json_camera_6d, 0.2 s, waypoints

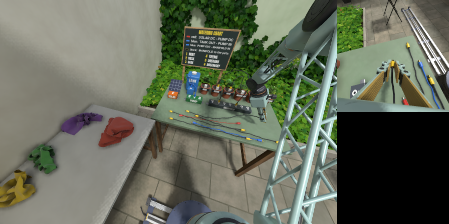R 741 50 875, 51 73 45, -60 68 -41, 14. Base. Camera 782, 0 -69 -73
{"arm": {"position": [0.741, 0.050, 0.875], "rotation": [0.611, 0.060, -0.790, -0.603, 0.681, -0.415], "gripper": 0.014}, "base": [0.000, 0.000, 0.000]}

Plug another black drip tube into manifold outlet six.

{"arm": {"position": [0.742, 0.006, 0.888], "rotation": [0.603, 0.374, -0.705, -0.732, 0.611, -0.302], "gripper": 0.000}, "base": [0.000, -0.001, 0.000]}
